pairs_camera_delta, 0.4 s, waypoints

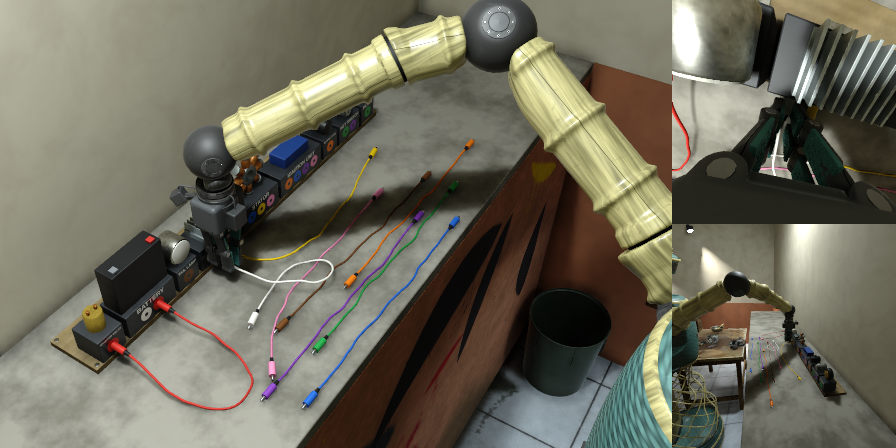R -198 57 1397, 1 74 67, 54 -56 62, 10. Base. Camera 2053, 0 -74 -67

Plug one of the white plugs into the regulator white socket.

position x=+1 y=+1 z=+0 rotation rx=+0.5 ry=-0.7 rz=+0.8 grip=+10 | base forward=+0 left=+0 turn_left=+0.0
